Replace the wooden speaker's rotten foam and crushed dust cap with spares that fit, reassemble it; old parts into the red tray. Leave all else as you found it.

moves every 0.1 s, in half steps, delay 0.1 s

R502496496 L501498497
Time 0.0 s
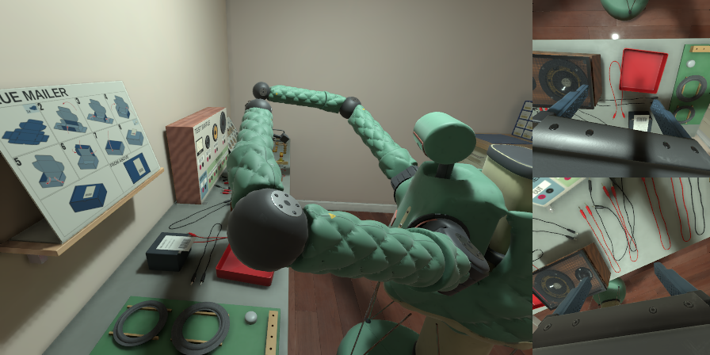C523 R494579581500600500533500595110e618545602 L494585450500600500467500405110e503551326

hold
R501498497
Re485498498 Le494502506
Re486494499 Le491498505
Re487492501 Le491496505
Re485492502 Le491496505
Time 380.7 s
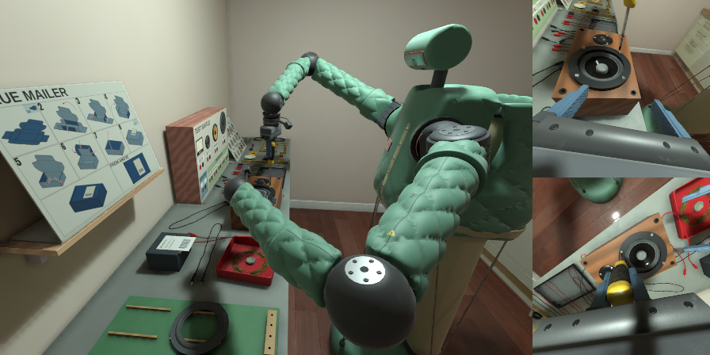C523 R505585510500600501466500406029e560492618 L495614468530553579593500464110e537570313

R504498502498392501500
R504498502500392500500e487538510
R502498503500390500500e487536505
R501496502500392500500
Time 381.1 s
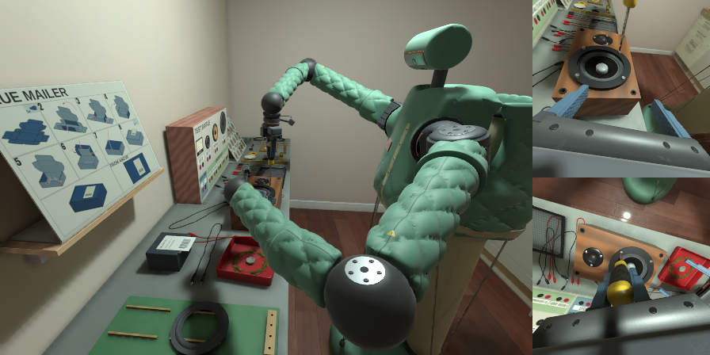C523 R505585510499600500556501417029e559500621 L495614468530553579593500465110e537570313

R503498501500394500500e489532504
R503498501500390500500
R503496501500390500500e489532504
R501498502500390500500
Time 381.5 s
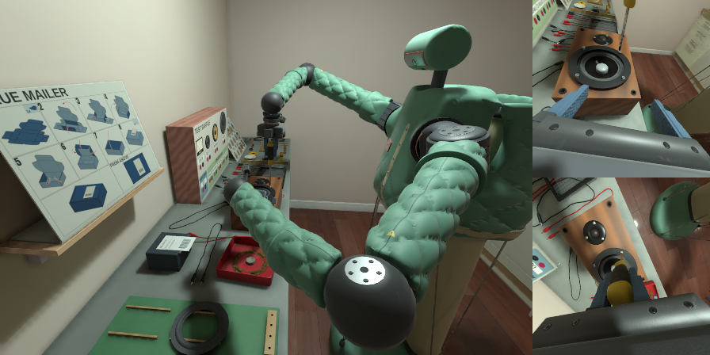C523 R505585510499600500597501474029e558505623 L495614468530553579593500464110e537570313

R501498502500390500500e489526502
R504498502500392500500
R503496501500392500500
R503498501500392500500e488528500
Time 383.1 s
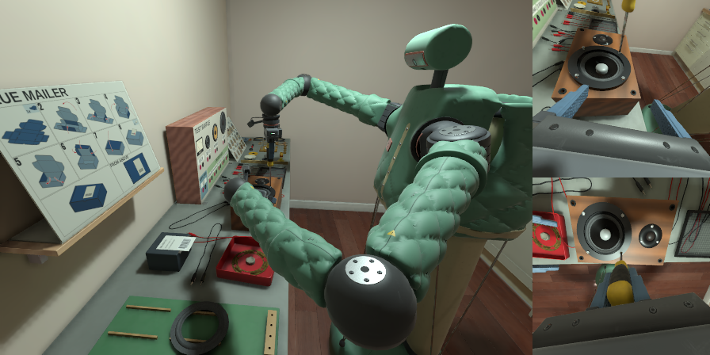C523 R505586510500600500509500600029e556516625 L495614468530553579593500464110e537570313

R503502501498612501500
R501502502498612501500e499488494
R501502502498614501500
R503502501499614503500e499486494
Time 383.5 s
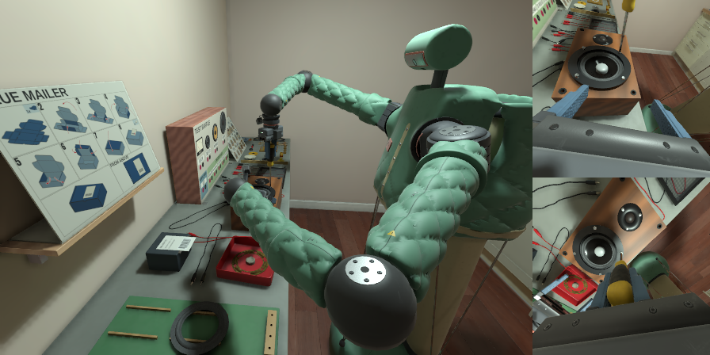C523 R505586510501600500573500568029e556512624 L495614468530553579593500464110e537570313

R503502501499614503500
R503502501499610503500e498486492
R503502501499612503500
R501502502499612503500e498480489
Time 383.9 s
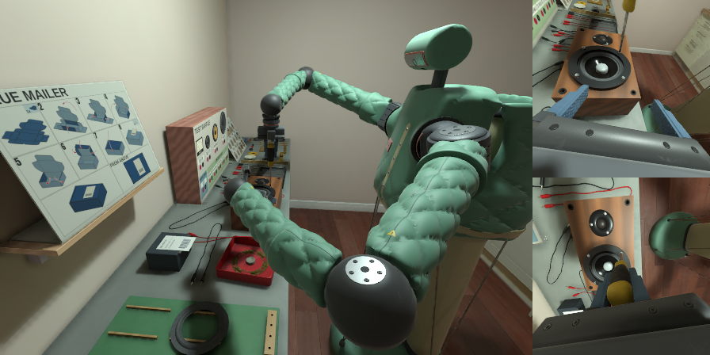C523 R505586510500600500598500480029e557507623 L495614468530553579593500464110e537570313

R501502502499612503500
R503502501501612502500e497480488
R503502501501610502500
R502502503499612503500e499478487
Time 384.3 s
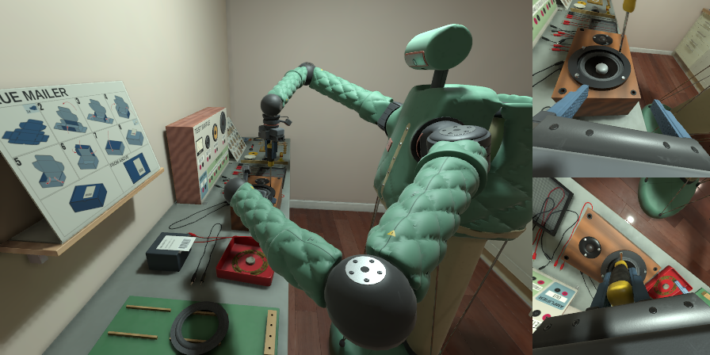C523 R505586510500600500551500414029e558501621 L495614468530553579593500464110e537570313

R502502503499612503500
R503502501501614502500e494478482
R503502501501614502500e495472480
R501502502501612502500
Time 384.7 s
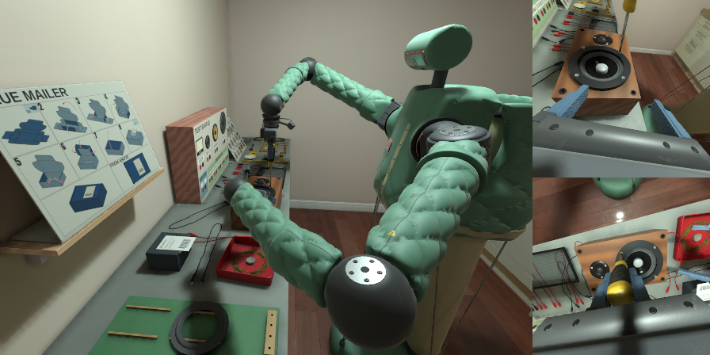C523 R505586510500600500479500402029e559496619 L495614468530553579593500464110e537570313

R501502502501612502500e497474479
R501502502501612502500
R504502502501608502500e498470478
R502502503501574502500
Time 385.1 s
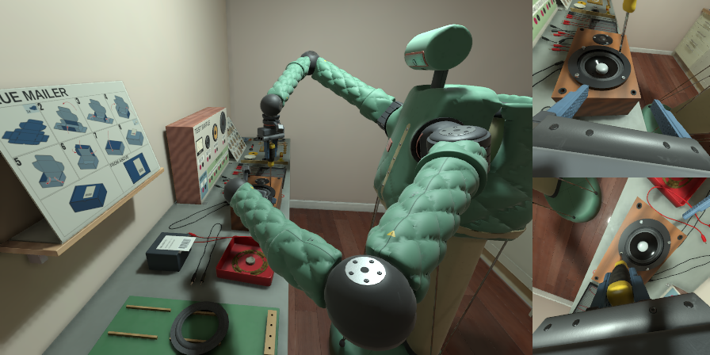C523 R505586510500600500409501459029e561487615 L495614468530553579593500464110e537570313

R502502503500532500500
hold
hold
R504492502501492502500
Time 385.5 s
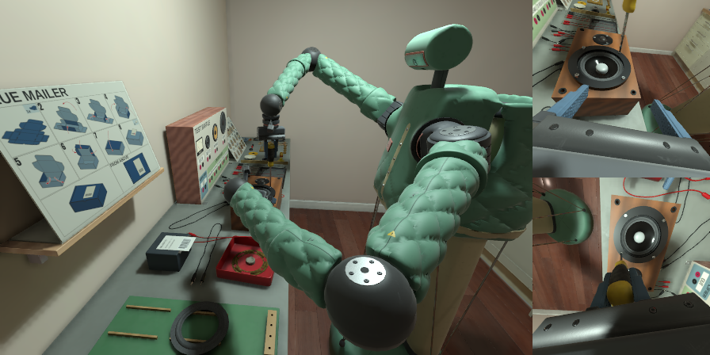C523 R505586510501600500402501481029e561486614 L495614468530553579593500464110e537570313

R503486501501476502500
R503486501501440502500
R504492502500406500500e486534511
R504496502500390500500e485540514
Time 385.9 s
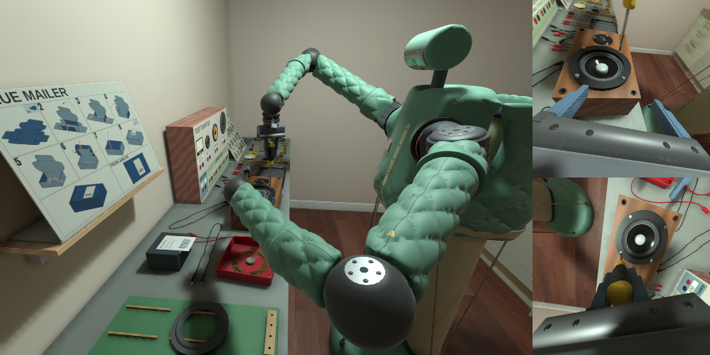C523 R505585510500600501409500459029e561487615 L495614468530553579593500464110e537570313

R504498502500390500500
R504500502500392500500e486540511
R503498501500390500500
R503496501500392500500e488534507
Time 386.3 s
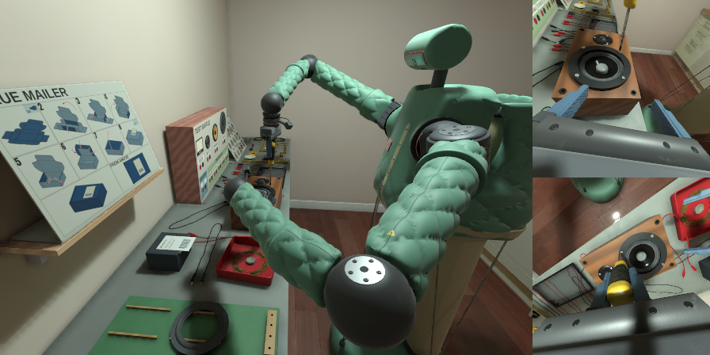C523 R505585510499600501478500402029e559496619 L495614468530553579593500464110e537570313

R504496502500392500500
R504498502500392500500e488536507
R502498503500390500500
R501498502500390500500e487536505
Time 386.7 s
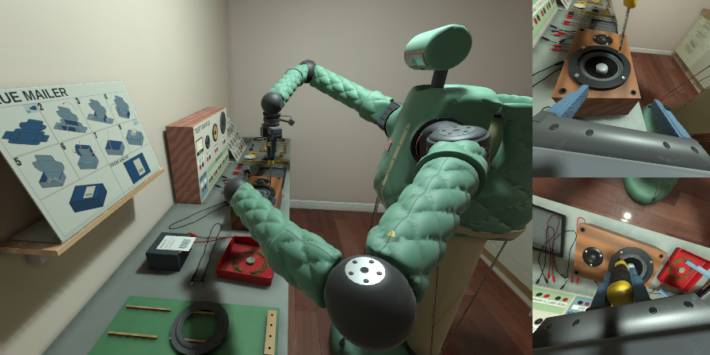C523 R505585510499600500548501412029e559501621 L495614468530553579593500464110e537570313

R501498502500390500500e489530504
R503498501500394500500
R503498501500392500500e490528503
R503498501500390500500
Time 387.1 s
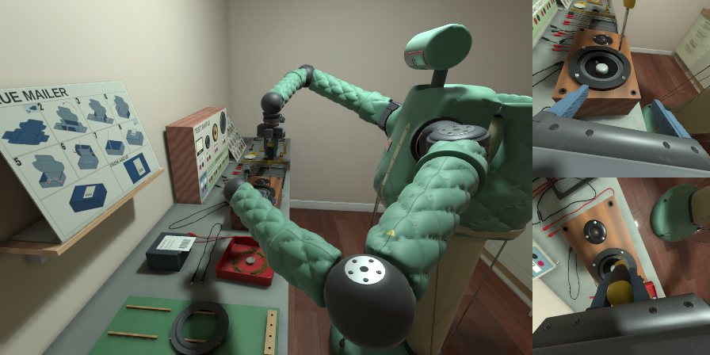C523 R505585510499600500599501486029e558508624 L495614468530553579593500464110e537570313

R503496501500390500500
R503496501500392500500e489528502
R502498503500394500500
R501496502500394500500e490524499
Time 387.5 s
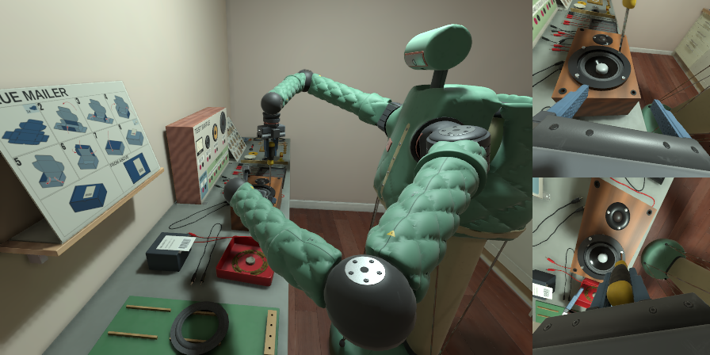C523 R505585510499600499577501563029e557513625 L495614468530553579593500464110e537570313

R503498501500390500500
R503498501500390500500e489524497
R504498502500392500500
R504498502500398500500
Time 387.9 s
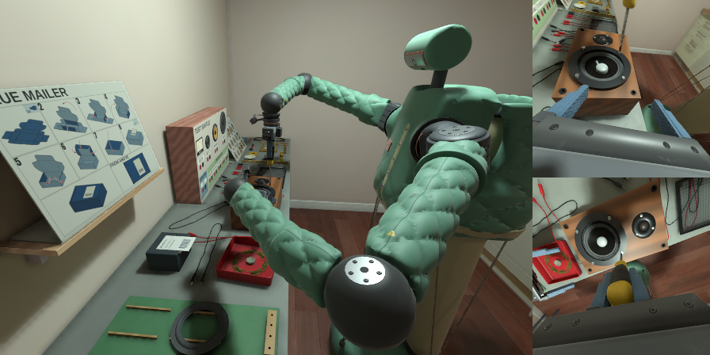C523 R505585510500600499505501600029e556518626 L495614468530553579593500464110e537570313

R503498501500436500500e490514494
hold
R503496501
hold
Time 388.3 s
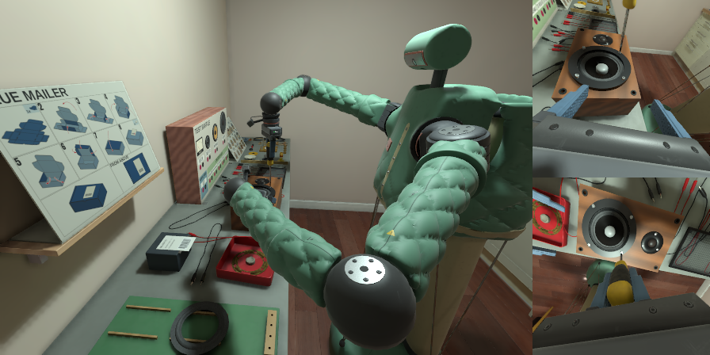C523 R505585510500600499467501595029e555519625 L495614468530553579593500464110e538570313

R502498503
R502506503
R504512502
R503508501
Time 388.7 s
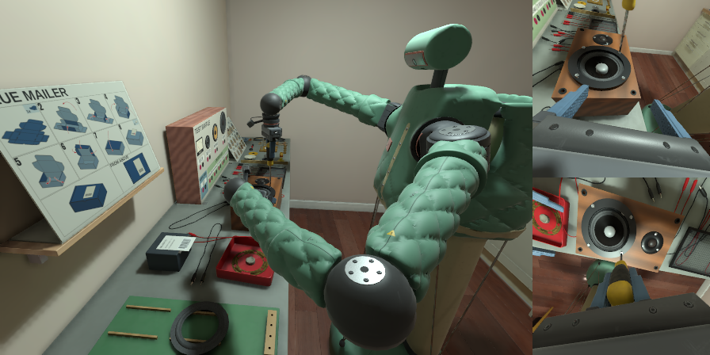C523 R505586510500600499468501595029e555519626 L495614468530553579593500464110e537570313

R503502501500506500500
R503502501500546500500
R503502501498588501500e498496497
R501502502498608501500
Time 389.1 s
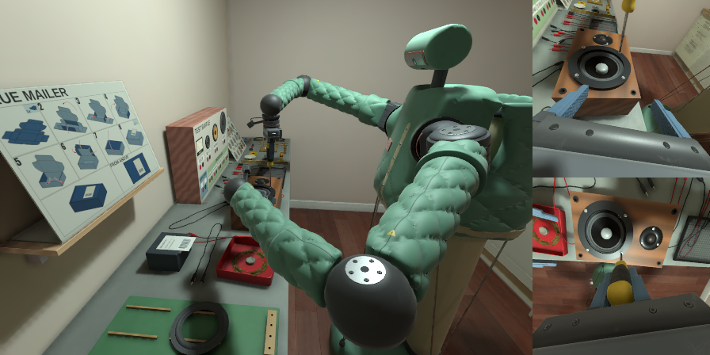C523 R505586510500600500490500600029e555519625 L495614468530553579593500464110e537570313

R501502502498612501500e499490494
R501502502498612501500
R503502501499612503500e499488494
R503502501499612503500
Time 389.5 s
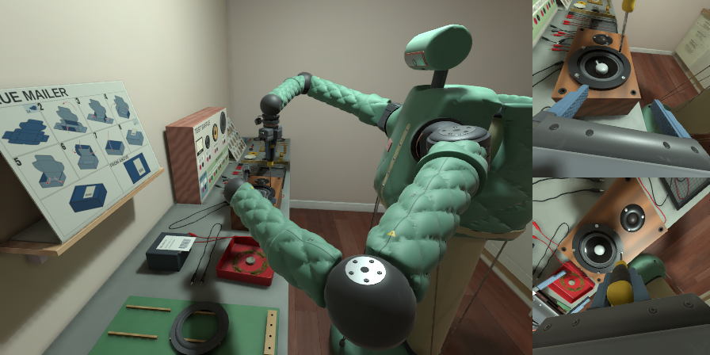C523 R505587510500600500575500567029e556514624 L495614468530553579593500464110e537570313

R503502501499612503500e499484494
R501502502499610503500
R501502502499610503500e498484492
R501502502499612503500
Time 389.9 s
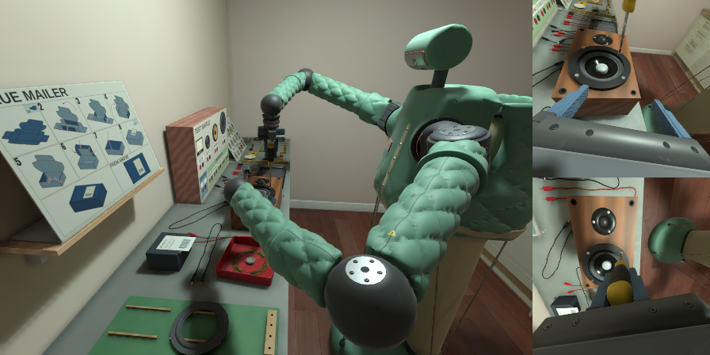C523 R505587510500600500599500489029e557510624 L495614468530553579593500464110e537570313

R503502501499612503500e497480488
R503502501499612503500
R503502501501614502500
R503502501501614502500e496478486
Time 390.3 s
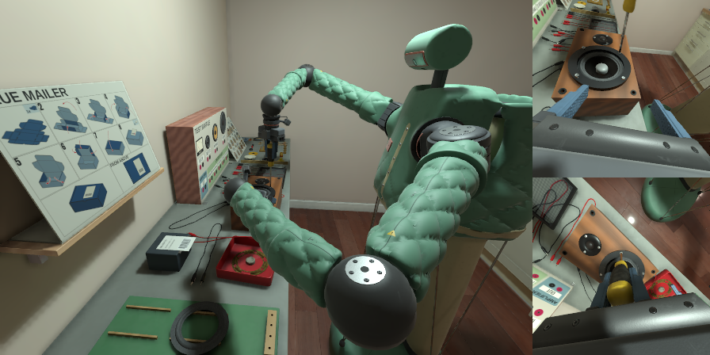C523 R505587510500600500558500418029e558505622 L495614468530553579593500464110e537570313

R501502502501612502500
R503502501501610502500e495478484
R504502502501612502500
R504502502501614502500e495480484
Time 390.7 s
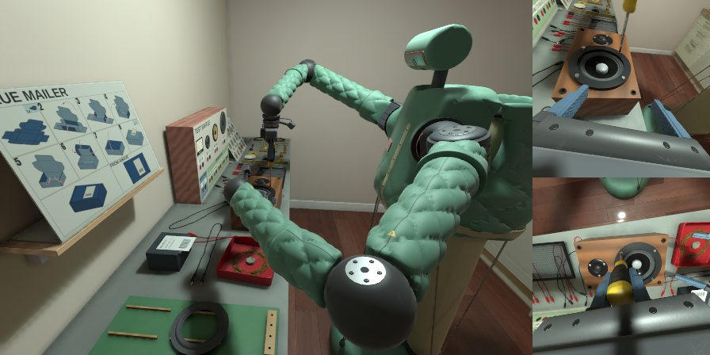C523 R505587510500600500479500402029e559499620 L495614468530553579593500464110e537570313

R501502502501614502500e496474481
R501502502501614502500
R501502502501614502500e497472479
R501502502500610500500
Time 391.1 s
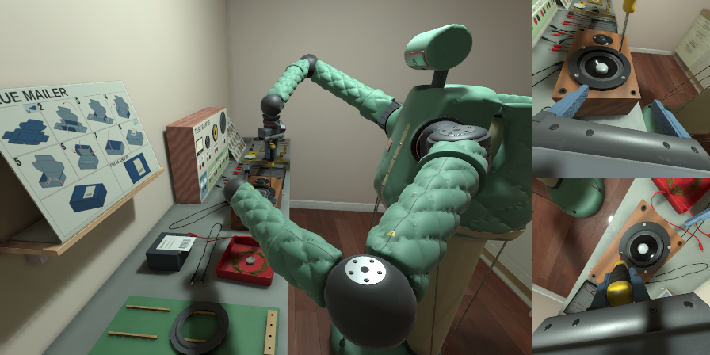C523 R505587510500600500419500441029e559494618 L495614468530553579593500464110e537570313

R501500502500572500500
R504496502
R502498503500492500500
hold
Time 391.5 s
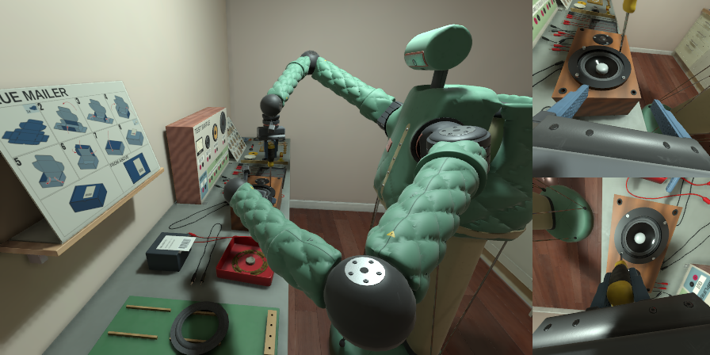C523 R505587510501600500404501473029e560490616 L495614468530553579593500464110e537570313

hold
hold
hold
R504480500
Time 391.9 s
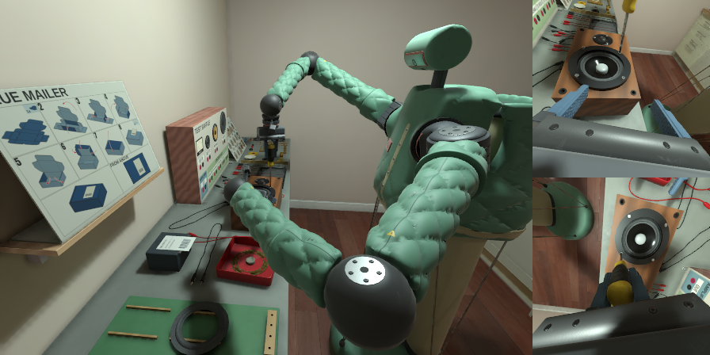C523 R505587510501600500404501472029e560490616 L495614468530553579593500464110e537570313

R504466500501496502500
R503472501501476502500
R502488499500452500500
R499498498500422500500e482528501
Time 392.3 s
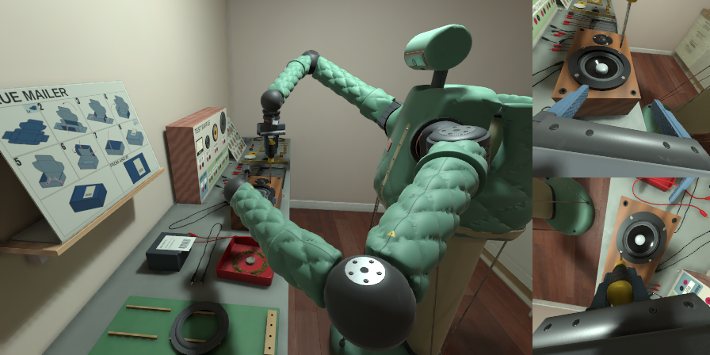C523 R505582510500600501408500460029e561489617 L495614468530553579593500464110e537570313

R492498495500398500500
R488496491500390500500e474540499
R485496490500392500500e474536495
R483494487500394500500e472534491
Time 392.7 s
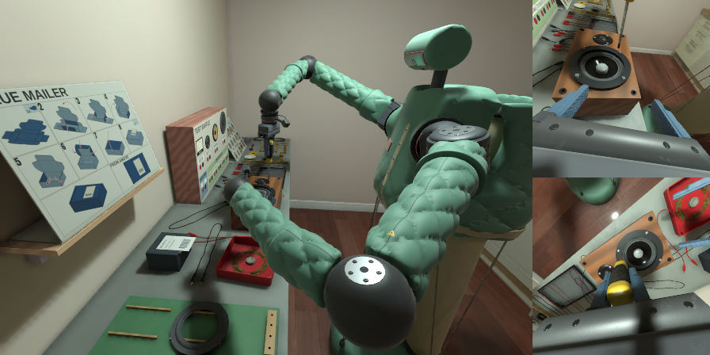C523 R503582508500600501461501408029e558495617 L495614468530553579593500464110e537570313

R482494485500392500500e470536488
R478494483500394500500e469536486
R475496482500392500500e466536483
R473496481500394500500e467534480
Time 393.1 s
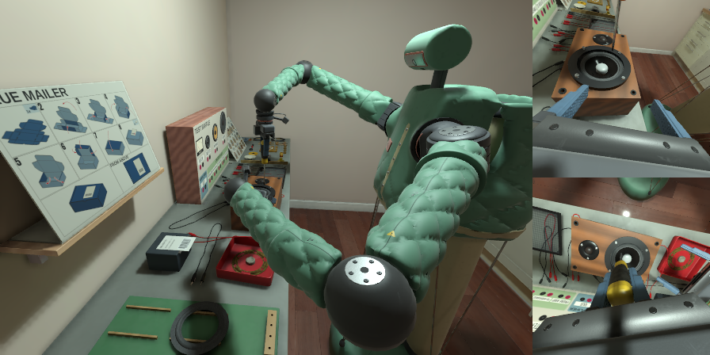C523 R498581504499600501540501408029e553501616 L495614468530553579593500464110e537570313

R472496480500392500500e466536478
R471496478500394500500e465536476
R471496478500394500500e465536476
R472498480500394500500e467536475
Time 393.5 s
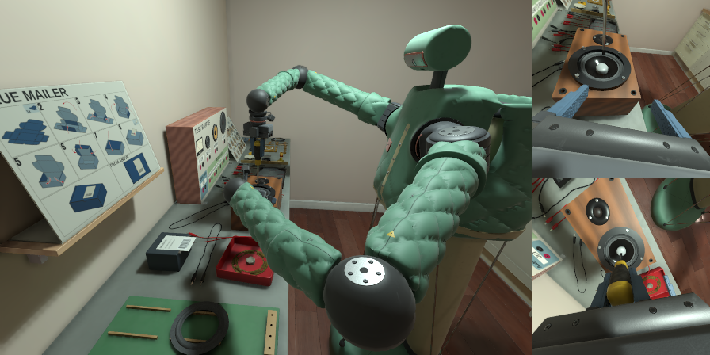C523 R491581499499600501594501466029e547507612 L495614468530553579593500464110e537570313

R473498479499392498500e468532473
R473498479499392498500e468534473
R473498479500394500500e469536474
R474500480500392500500e468534470
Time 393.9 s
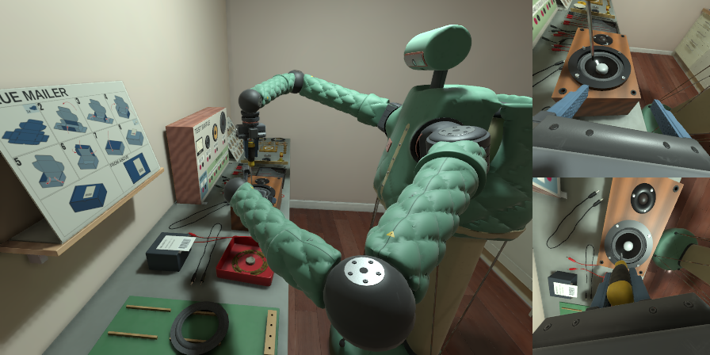C523 R483581494500600500584500554029e540514606 L495614468530553579593500464110e537570313

R476500484500396500500e473532474
R480500486498394501500e475536478
R485500486498394501500e477532477
R486500488500392500500e478530478
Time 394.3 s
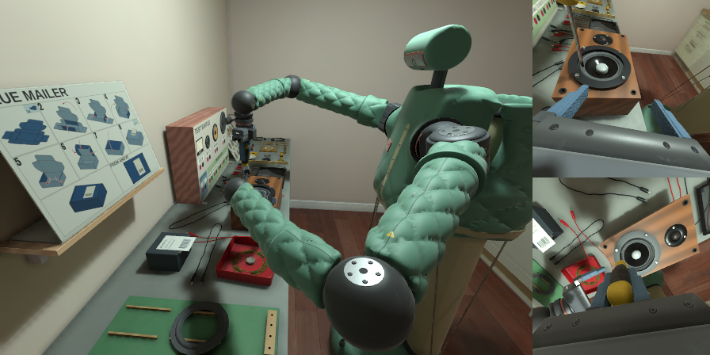C523 R478582490500600499529501596029e537519603 L495614468530553579593500464110e537570313

R490498492500396500500e480526477
R494496494500398500500e485526486
R498498497501418502500e486522485
R500498500500440500500
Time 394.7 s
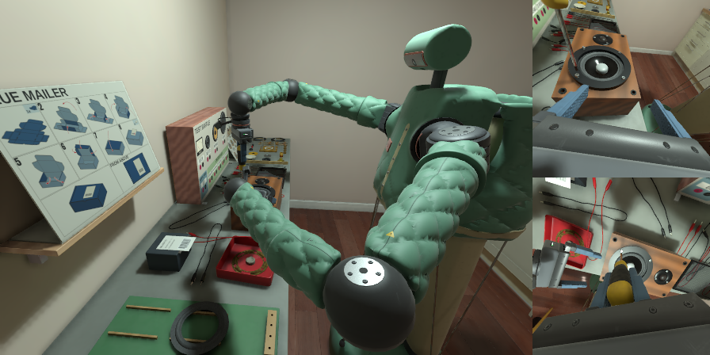C523 R476582488500600500449500586029e534523600 L495614468530553579593500464110e537570313

R501496502500468500500
hold
hold
R503498501
R503504501
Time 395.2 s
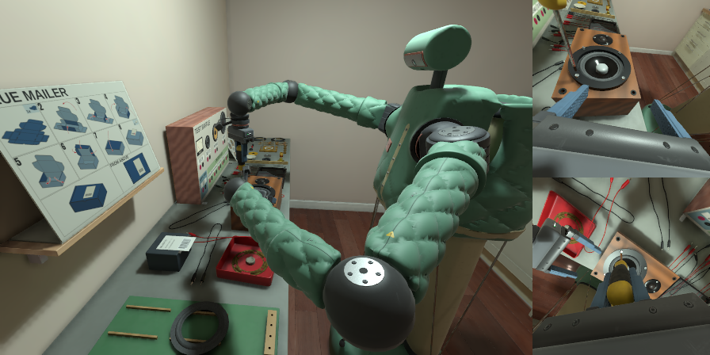C523 R476582488500600500437500578029e534524600 L495614468530553579593500464110e537570313

R503510501
R501516502
R502516503500508500500
R504508502500546500500
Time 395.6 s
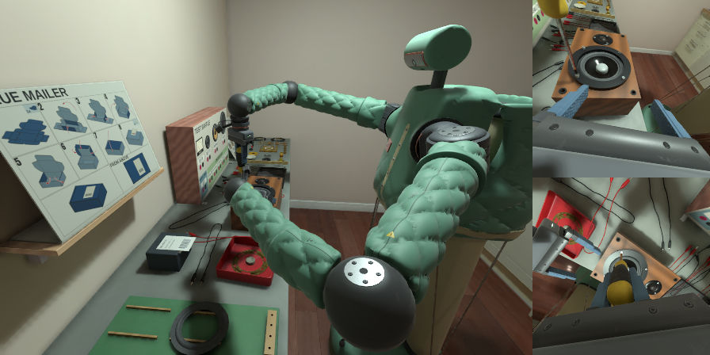C523 R475585488500600500438500578029e533526600 L495614468530553579593500464110e537570313

R504502502498588501500e497498495
R504502502498606501500
R503502501500612500500e496488489
R503502501500610500500
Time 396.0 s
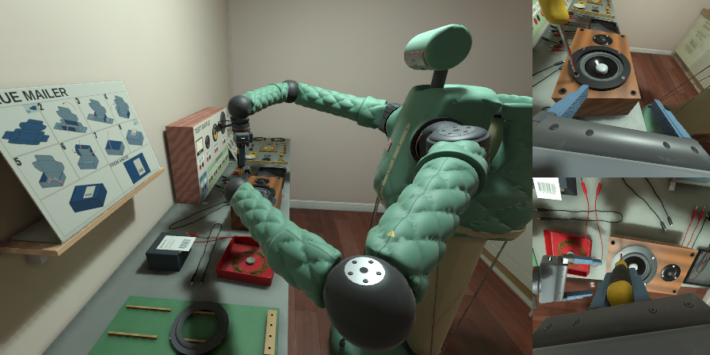C523 R476586488500600500487500599029e534524600 L495614468530553579593500464110e537570313

R503502501498610501500
R504502502498612501500e499492494
R504502502498610501500
R504502502498614501500e498488492
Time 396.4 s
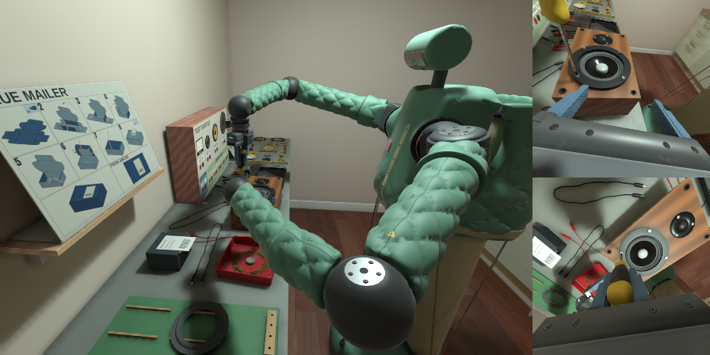C523 R476586488500600500573500569029e535518599 L495614468530553579593500464110e537570313

R504502502498612501500
R503502501498612501500e497484488
R503502501498612501500
R503502501498612501500
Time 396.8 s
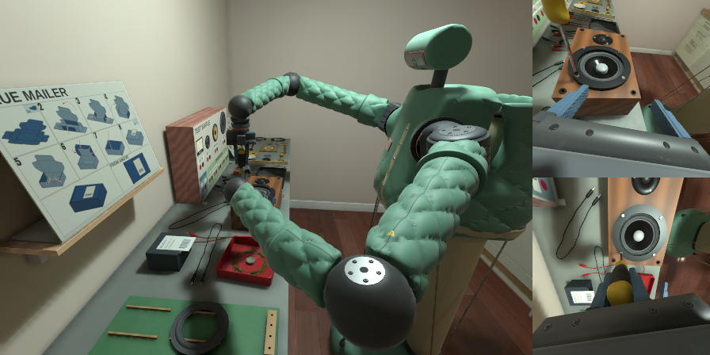C523 R476586488500600500600500491029e536513598 L495614468530553579593500464110e537570313

R504502502498612501500e497486488
R504502502498612501500
R504502502499612503500
R503502501501614502500e496480481
